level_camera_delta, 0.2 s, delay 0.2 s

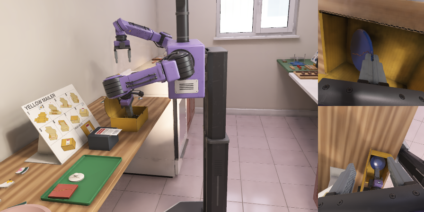R -235 247 1764, 0 100 0, 98 0 20, 70. L -193 531 1567, 8 94 33, -21 34 -91, 4. Base. Camera 1439, -1 30 95, 100 5 0

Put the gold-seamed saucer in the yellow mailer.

R500500500 L498540491500500500511
